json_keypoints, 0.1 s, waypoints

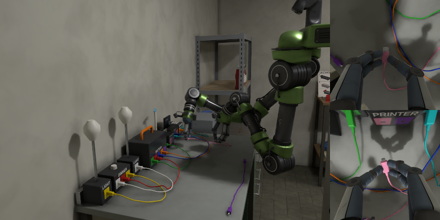R 616 105 66, 9 3 -100, 27 -96 0, 9, tips 0 -12 144, 12 13 147, -12 15 146. L 427 117 82, 17 31 -94, 88 -47 0, 9, tips 0 13 144, 12 -13 145, -12 -13 145. Base. Camera -102 1402 526, 54 -82 -20, -84 -54 -4
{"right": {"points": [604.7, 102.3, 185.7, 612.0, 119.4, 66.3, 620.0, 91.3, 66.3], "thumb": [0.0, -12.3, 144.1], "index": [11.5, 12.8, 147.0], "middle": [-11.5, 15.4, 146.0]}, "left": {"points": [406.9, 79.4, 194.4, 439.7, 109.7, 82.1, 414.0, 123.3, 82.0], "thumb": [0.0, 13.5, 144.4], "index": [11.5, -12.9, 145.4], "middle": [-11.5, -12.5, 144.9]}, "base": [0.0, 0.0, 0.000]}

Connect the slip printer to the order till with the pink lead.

{"right": {"points": [588.5, 101.5, 194.4, 615.5, 116.2, 78.0, 620.0, 96.7, 78.3], "thumb": [0.0, 12.9, 130.6], "index": [11.5, -13.2, 133.0], "middle": [-11.5, -7.7, 135.5]}, "left": {"points": [406.5, 81.6, 202.6, 434.8, 113.6, 90.0, 417.1, 122.9, 90.0], "thumb": [0.0, -20.4, 123.5], "index": [11.5, 16.2, 129.3], "middle": [-11.5, 16.6, 127.9]}, "base": [0.5, 0.1, 0.000]}
